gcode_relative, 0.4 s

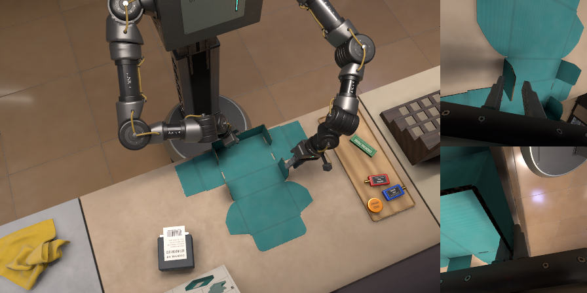R 388 -17 888, 2 43 -90, -100 1 -2, 3. L 591 125 940, 1 -48 -88, -10 -87 48, 31. Base. Camera 933 -322 2251, -36 16 -92, 39 92 1

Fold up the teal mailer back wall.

T1 G91 G1 X0.0 Y0.0 Z0.0 A0.0 B0.0 C0.0 S0.0
T2 G91 G1 X9.5 Y-19.4 Z0.2 A24.5 B0.3 C2.8 S45.6
